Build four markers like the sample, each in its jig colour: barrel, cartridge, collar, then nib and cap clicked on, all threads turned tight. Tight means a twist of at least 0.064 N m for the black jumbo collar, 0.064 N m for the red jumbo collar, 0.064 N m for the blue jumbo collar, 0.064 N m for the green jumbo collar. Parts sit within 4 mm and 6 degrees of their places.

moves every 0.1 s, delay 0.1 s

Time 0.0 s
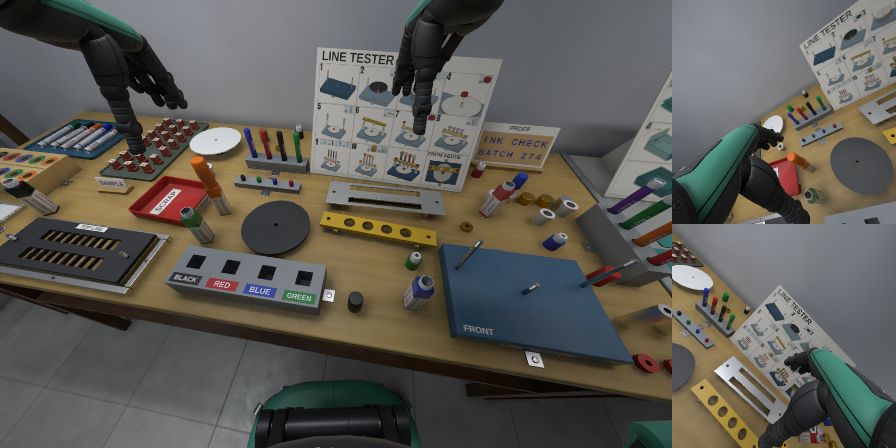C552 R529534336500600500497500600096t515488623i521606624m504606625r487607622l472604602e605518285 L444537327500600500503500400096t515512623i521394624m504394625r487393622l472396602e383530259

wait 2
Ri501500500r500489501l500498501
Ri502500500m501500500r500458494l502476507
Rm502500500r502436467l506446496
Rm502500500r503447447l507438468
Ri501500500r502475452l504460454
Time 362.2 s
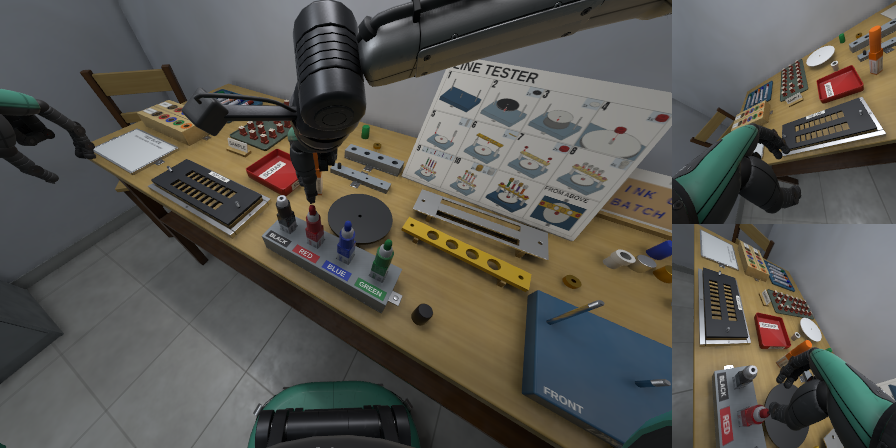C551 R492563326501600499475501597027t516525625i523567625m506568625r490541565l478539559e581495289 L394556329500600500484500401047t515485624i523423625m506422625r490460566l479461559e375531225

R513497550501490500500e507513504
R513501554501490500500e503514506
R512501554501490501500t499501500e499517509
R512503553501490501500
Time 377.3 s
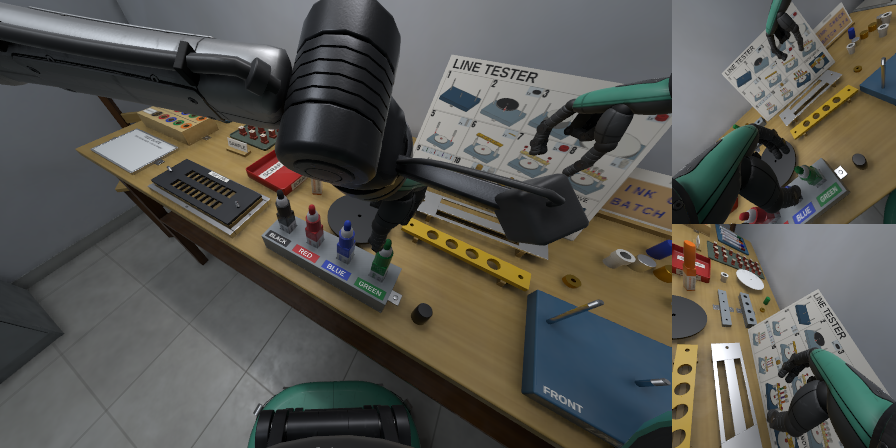C551 R600556337500600500475500597047t515516624i524578625m507578626r490541566l479539559e632532237 L525562298500600500438500421047t515485624i523423625m506422625r490460566l479461559e421508289

R512500500 L531534474500506499500
L524542479500506499500
L519545482500505499500e527519509
L515541485500504500500e523517507
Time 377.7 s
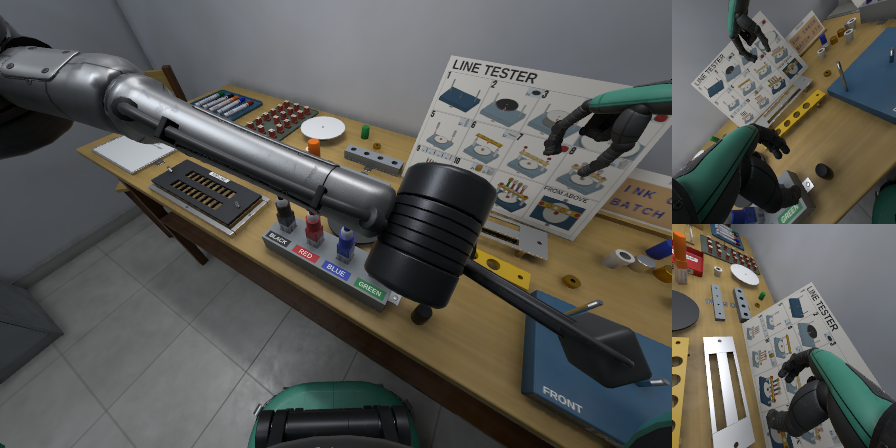C551 R604556337500600500477500597047t515516624i524578625m507578626r490541566l479539559e632532236 L538578287500600500431500427047t515485624i523423625m506422625r490460566l479461559e438512295

L510531490500503500500e517513504
L505520495
L502511498500501499500
R499499500 L500505499
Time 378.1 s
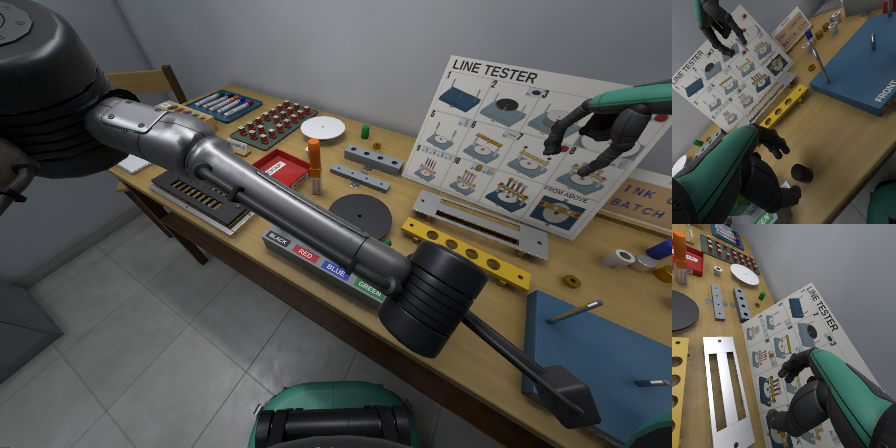C551 R604556337500600500477500597047t515516624i524578625m507578626r490541566l479539559e632532236 L542590283500600500429499430047t515485624i523423625m506422625r490460566l479461559e446518297

hold
L500500500
hold
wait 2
L500505499
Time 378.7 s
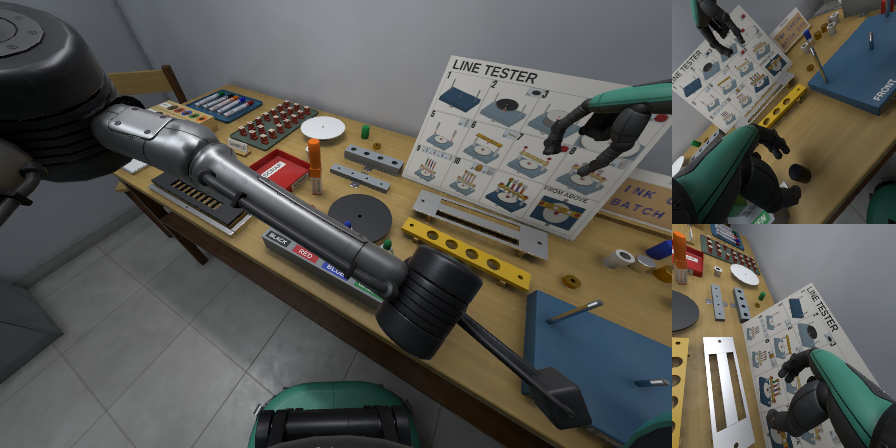C551 R604556337500600500477500597047t515516624i524578625m507578626r490541566l479539559e632532236 L542591283500600500428500430047t515485624i523423625m506422625r490460566l479461559e446519298

L500510498
L500514499
L500515499
L500514499
